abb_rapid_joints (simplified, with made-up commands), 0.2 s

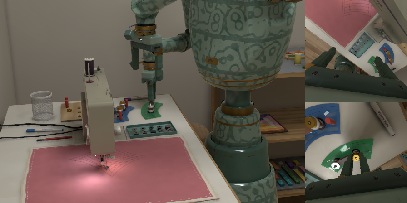R joints -28 17 0 130 54 -118 108, 198 -284 46, 0 0 -100, -84 -54 0, 18. L joints 107 0 -116 90 -97 76 -117, 409 -42 252, 0 0 -100, 0 -100 0, 110. Torso joints 400. Base. Camera 1397 1222 696, -59 -74 -33, -78 63 -2
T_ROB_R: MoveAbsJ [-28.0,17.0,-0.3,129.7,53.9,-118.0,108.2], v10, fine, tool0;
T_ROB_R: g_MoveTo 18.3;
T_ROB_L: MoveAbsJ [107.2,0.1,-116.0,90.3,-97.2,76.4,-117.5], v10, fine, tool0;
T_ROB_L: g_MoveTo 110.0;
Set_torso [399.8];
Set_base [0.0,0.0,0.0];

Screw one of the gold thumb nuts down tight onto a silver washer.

T_ROB_R: MoveAbsJ [-27.9,16.0,-0.1,128.6,52.8,-117.6,109.8], v30, fine, tool0;
T_ROB_R: g_MoveTo 0.0;
T_ROB_L: MoveAbsJ [107.2,0.0,-115.9,90.2,-97.2,76.5,-117.6], v10, fine, tool0;
